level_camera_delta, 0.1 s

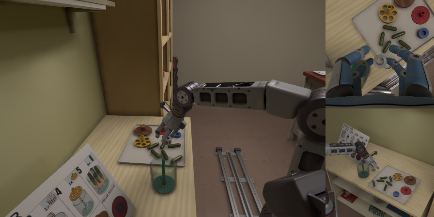R -1 462 711, -34 89 31, 65 -1 76, 43, tips 18 -30 146, 18 29 147, -18 23 150, -18 -23 150. Base. Camera 626, -1 42 91, 100 3 0

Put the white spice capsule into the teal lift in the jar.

R490484448499487500500t500500500i500500500m500493499r500507499
